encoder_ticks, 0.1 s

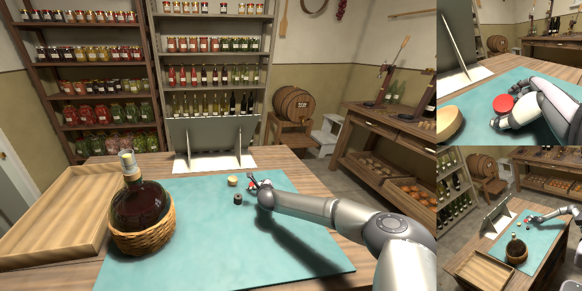R joints 106 48 49 84 30 43 -16, 690 -285 23, 73 31 -61, 39 -92 0, 41, tips 12 3 104, 13 76 105, 5 36 62, -8 34 55. Torso joints 655. Base. Camera 140 -20 536, 86 -17 -48, -19 -98 0
3255,2594,2607,3000,2394,2535,1869,41,12,3,104,13,76,105,5,36,62,-8,34,55,655,0,0,2048

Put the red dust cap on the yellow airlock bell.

3255,2595,2606,3000,2393,2535,1869,34,12,8,104,13,72,105,5,36,62,-8,34,55,655,0,0,2048
